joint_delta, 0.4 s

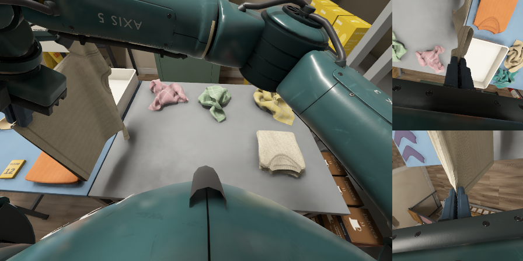R joints 99 -22 -73 79 -92 71 -77, 275 310 1156, -1 56 -83, 1 -83 -56, 3. L joints 123 42 -100 68 -72 110 -154, 515 316 1232, 0 1 -100, 0 100 1, 3. Torso joints 430. Base. Head 3 51. Camera 105 4 1351, 63 3 -78, 5 -100 0

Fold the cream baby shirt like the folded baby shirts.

R474530468552483486518497 L473509502552499464540498 B500500500
